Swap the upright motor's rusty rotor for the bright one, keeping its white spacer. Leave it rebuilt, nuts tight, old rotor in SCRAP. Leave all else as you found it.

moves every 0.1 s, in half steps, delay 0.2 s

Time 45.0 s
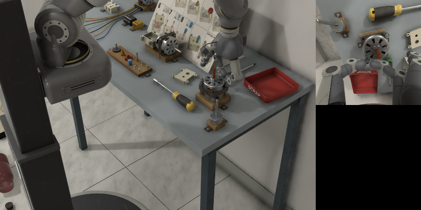C539 R548736579499600500471500596008t500482658i530610668m500513660r470611668e505591532

R501498501499612499500t500501500i500504498m500501500r500503498
R501500501499612499500i500509494r500508494
R501500499500612500500i500510492r500510492
R502500496500606500500
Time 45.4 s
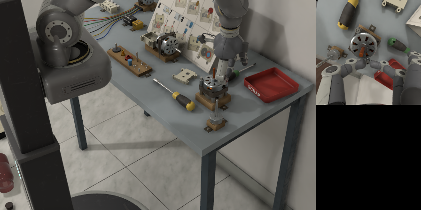C539 R549736579500600500553500585008t500482658i530613666m500514660r470613667e502589540

R501500499500566500500i500505496
R500500500500522500500r500503497
Ri500505496
Ri500505496
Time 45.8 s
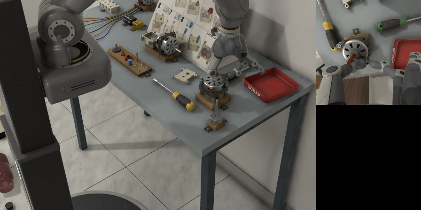C539 R549736579500600500592500538008t500483658i530618663m500514660r470621660e500587548

Rt500504500i500504496m500497500r500503498
R499500501500496500500t500505500m500495500
R499500501500494500500t500501499r500501499
R501498501500492500500t500499499m500498500
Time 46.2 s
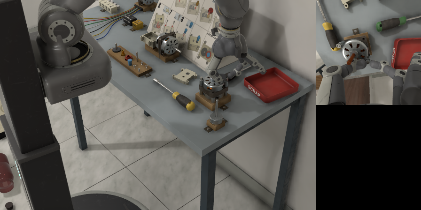C539 R549736578500600500592500539006t500484658i530622660m500513660r470625657e500587548

R501500501500488500500t500503498i500503498m500495497r500498502
R500502500500466500500t500504498i500502499r500499500
R500500500500438500500i500500499r500500499e511506471
R499500501500412500500t500505498i500498501r500499500
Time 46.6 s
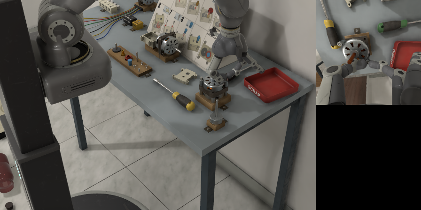C539 R549736579500600500588500547003t500484658i530622660m500511660r470621660e500587547

R499502501500394500500i500498502m500494497r500496503
R499502501500386500500t500505497i500501499r500497503
R499502501501384501500t500506497i500502498m500493496r500496503
R499502501501388501500i500501499m500492496r500495504
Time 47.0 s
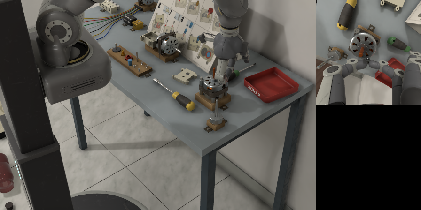C539 R549736579500600500536500593003t500485658i530617664m500511660r470619661e502589540

R499502501500390500500
R499502501500392500500t500507496i500502498m500491494r500496503
R497502500500396500500
R497502500500428500500t500508496i500502498m500490494r500497502
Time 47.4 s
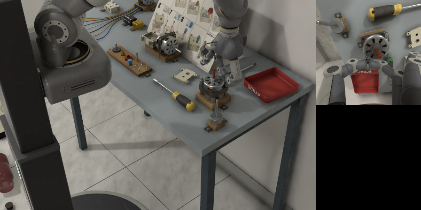C539 R548736579500600500453500588003t500485658i530615665m500511660r470614665e505591532

R499502501500470500500m500489494r500497502
Rt500509495i500504497m500488493r500497502
hold
Rr500498501
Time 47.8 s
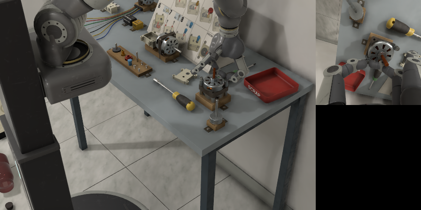C539 R548736578500600500420500560003t500485658i530611668m500511660r470611667e506593528

R499502501500506500500t500504498i500501499m500494497r500499500
R499502501500510500500t500499500i500499501m500501500r500501499
R499502501500534503500t500498500m500502500r500502499
R499502501500564503500t500497500m500503500e498498513
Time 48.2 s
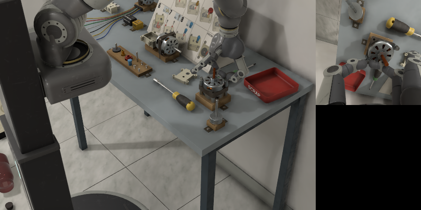C539 R548736578501600500422500562003t500485658i530612667m500511660r470609668e506593528

R501500501500586500500t500498500
R500500500499602499500
R501500501500608500500i500502499m500501500r500501499
R503500500500610500500t500501500i500507495r500507495
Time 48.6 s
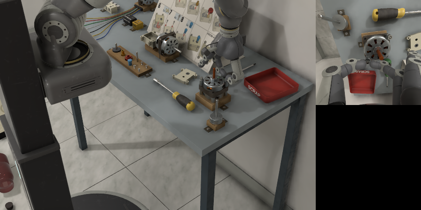C539 R548736579500600500463500593008t500482658i530612668m500513660r470611667e505592531

R504498499500612500500
R501498499500612500500i500507495r500508494
R500500500500612500500i500506495r500507495
R501500499500610500500i500506495e490492533
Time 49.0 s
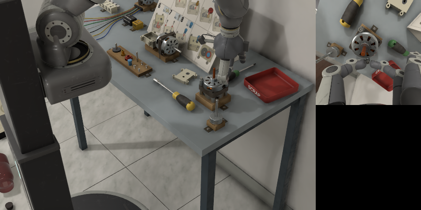C539 R549736579500600500545500589008t500483658i530616665m500514660r470617663e503589539

R501500499500584500500
R500500500500540500500
Ri500501499
hold
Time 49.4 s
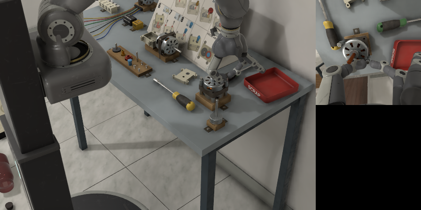C539 R549736579500600500591500542007t500483658i530622659m500514660r470623659e500587546

hold
R499500499500496500500t500505500i500503497m500495500r500502498
R499500499500492500500
R500500500500490500500t500505500
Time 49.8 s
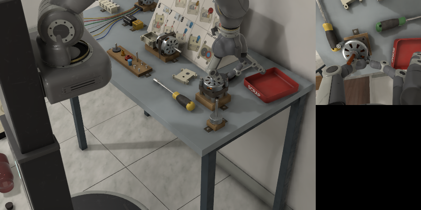C539 R549736579500600500592500538007t500483658i530621660m500514660r470623659e500587547

R503500500500486500500t500502498i500503497m500496497
R501502501500464500500i500501499m500495497r500500499
R501502501500436500500t500503497m500496497r500499501
R499502501500408500500i500500499
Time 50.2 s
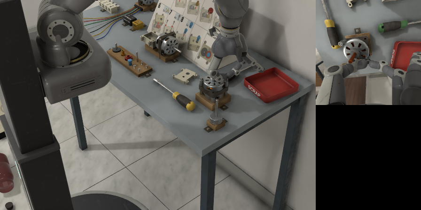C539 R549736579500600500588500548003t500485659i530621660m500511660r470622659e500587546

R499500501500392500500i500500499r500501499
R499500501500386500500t500504498i500501499m500495498r500500499
R499500501500386500500t500505497i500502498m500494497r500499501
R499500501500388500500i500503498m500493497r500496503
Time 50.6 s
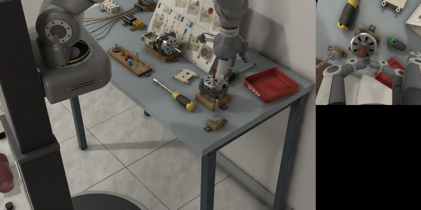C539 R549736579500600500534500594003t500485658i530616664m500511659r470620661e502589540

R499502501500390500500t500506497r500494505e513518458
R499502501500392500500i500503498m500492496r500496503
R499500501501398501500t500507496m500491495r500497502
R499502501500432500500i500500499r500498501
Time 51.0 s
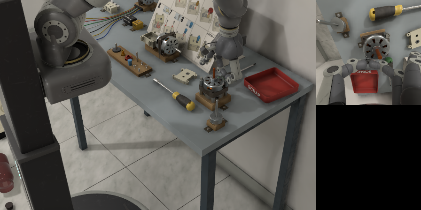C539 R548736579500600500452500587003t500485658i530617664m500511660r470616664e505591531

R499502501500474500500t500508495i500499500m500490494r500497502
Ri500498502m500489494r500496503
Rt500509495i500493505m500488493
Rt500508495i500494504m500490494r500497502
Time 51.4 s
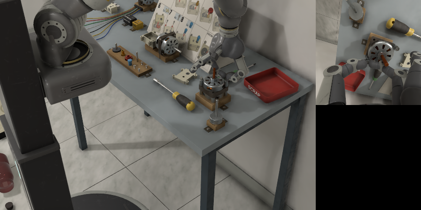C539 R548736578500600500420500560003t500485658i530616664m500511660r470613666e506594527

R499502501500504500500t500503498i500499501m500495498r500500499
R499502501500510500500t500499500i500505496m500501500r500502498
R500502503500536500500t500498500m500502500
R501502501500566500500t500498500m500503500
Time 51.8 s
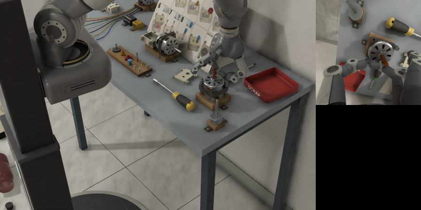C539 R548736578500600500422500562003t500485658i530613666m500511660r470610668e506594527

R500500500499590501500t500498500
R500500500499604501500
R501500501500608500500
R503500500500608500500
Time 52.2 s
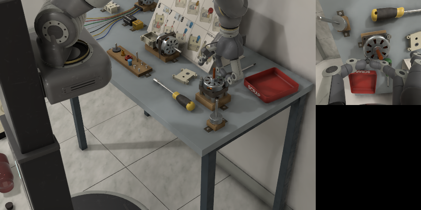C539 R548736579500600500465500594007t500482658i530616663m500513660r470612666e505592531

R501498499500610500500
R501498499500612500500t500501500i500504497m500501500r500506496
R501500499499614499500i500506496r500508494e489490532
R501500499499610499500i500506495r500509493
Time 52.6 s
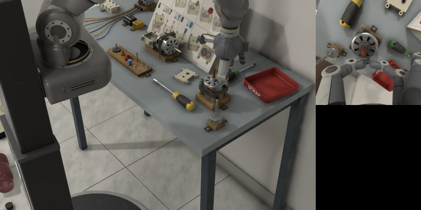C539 R549736579499600500547500588008t500482658i530617663m500513660r470612666e503589539

R501500499500580500500i500504496r500507494
R500500500500536500500r500505496
Ri500502498
hold
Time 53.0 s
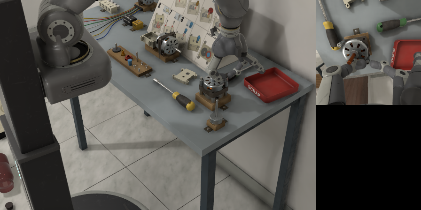C539 R549736579500600500592500538008t500483658i530623658m500514660r470622659e500587546

Rt500501500
R500500500500496500500t500505500i500501500m500495500
R500500500500494500500
R500500500500492500500t500500499
R501500501500490500500t500500499m500499499
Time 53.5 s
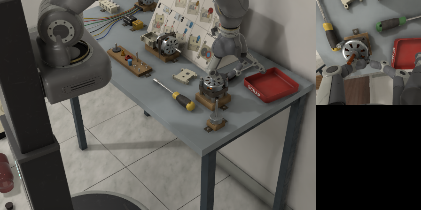C539 R549736579500600500592500538008t500483658i530624657m500514660r470624657e500587546

R501500501500474500500t500503498i500498502m500495497r500498502
R500500500500446500500i500497503r500496504
R500500500500418500500i500496503r500495505
R500502500501398501500t500505498i500497503r500496503
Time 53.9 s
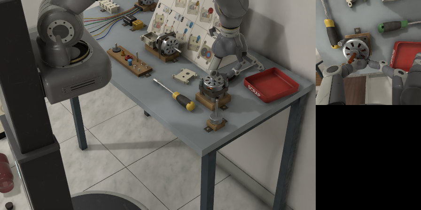C539 R549736579500600500587500549003t500484658i530625657m500511660r470624657e501587545

R500502500501390501500i500497502m500495497r500498501
R500502500500388500500t500505497i500495504m500494497r500499501
R499502501500390500500t500506497m500493496r500495503
R499500501500392500500i500494504m500492496r500494504
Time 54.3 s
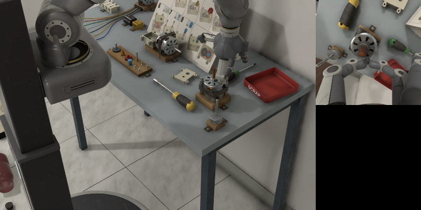C539 R549736579500600500533500595003t500485658i530621660m500511660r470619662e503589538

R499500501500392500500i500495503r500497503
R499502501500394500500t500507496i500496503m500490495r500497502
R499502501501412501500
R499502501501454501500t500508495i500498502m500489494
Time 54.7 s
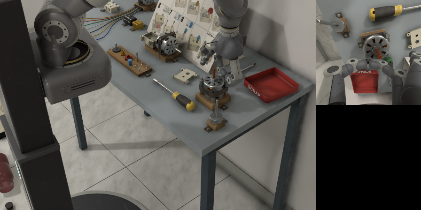C539 R548736579500600500452500588003t500485658i530614665m500511660r470614665e505592531

R499502501500486500500t500509495i500497502m500488493r500497502
hold
Ri500498501m500487492r500497502
R499502501500504500500t500506497m500492496r500499501
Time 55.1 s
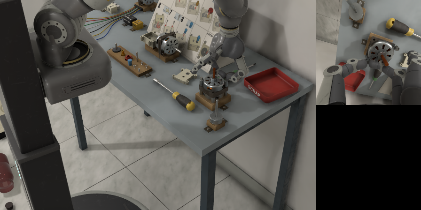C539 R548736578500600500420500560003t500485658i530611667m500511660r470611667e506593527

R499502501500508500500t500501499i500501499m500498499r500501499
R499502501500522500500t500499500m500501500
R500502503500552500500t500497500m500503500
R500502503500580500500e496494517
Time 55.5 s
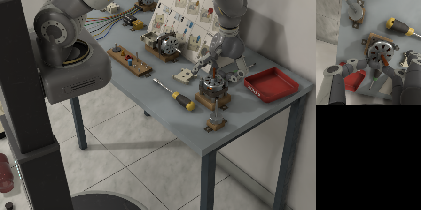C539 R548736578500600500422500562003t500485658i530609668m500511660r470610668e506593527

R501500501500596500500m500502500
R501500499500606500500
R501500501500610500500i500501500m500501500r500501499
R500500500500610500500t500501500i500507495r500507495
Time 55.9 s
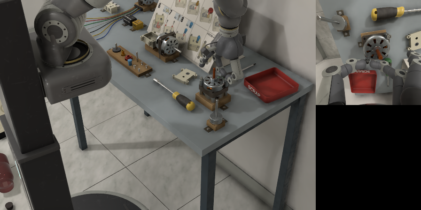C539 R548736579500600500465500594008t500482658i530610668m500513660r470611667e505592531

R501498499500612500500i500509494r500509494
R501500499500612500500
R501500499500610500500i500506495r500506495
R501498499500600500500i500504497r500504497
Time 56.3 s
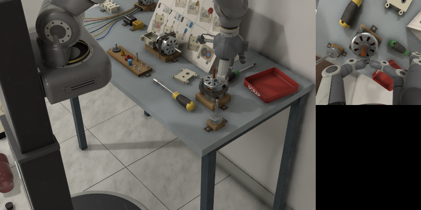C539 R549736579500600500547500588008t500483658i530616664m500514660r470616664e503589539

R501498499500558500500i500503497
R500500500500518500500i500505496r500503498
Rr500501499
hold
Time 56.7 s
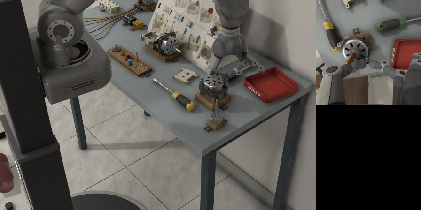C539 R549736579500600500592500539008t500483658i530621660m500514660r470623658e500587546

Rt500505500m500495500
R500500500500494500500r500502498
R500500500500492500500t500505500
R501500499500492500500t500500499m500499500
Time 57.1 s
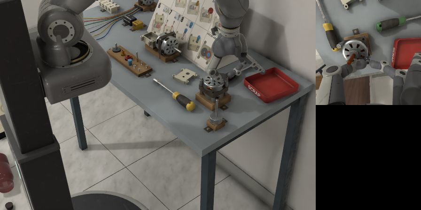C539 R549736579500600500593500538007t500484658i530623659m500514660r470622659e500587546

R501502501500484500500t500503497i500500499m500495497r500501499
R501502501500460500500i500499501r500500499
R500502500500432500500t500504498i500499501r500499500
R499500501500408500500m500495497
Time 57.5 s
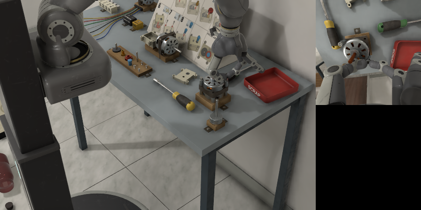C539 R549736579500600500589500545003t500485658i530622659m500511660r470622660e500587546

R499500501500392500500t500505498i500499500m500494497r500502498
R499502501501388501500m500493497r500503498
R499502501501388501500e516516455
R499502501500390500500t500506497i500495504m500492496r500503498
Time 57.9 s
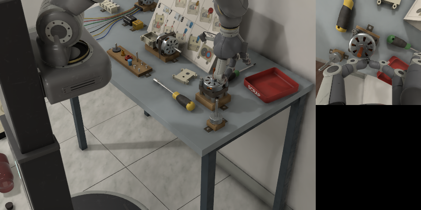C539 R549736579500600500543500590003t500485658i530621661m500511660r470616665e502589540

R499502501500392500500t500507496m500491495
R499502501500394500500
R497502500500398500500t500508496i500496503m500490494r500499501
R499502501500432500500
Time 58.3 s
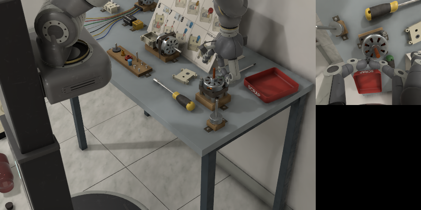C539 R548736579500600500461500592003t500485658i530616664m500511660r470618663e505591531

R499502501500474500500t500509495i500497502m500488493r500499500
Ri500497502
Ri500497502m500487492r500499500
Rt500508495m500488493r500497502
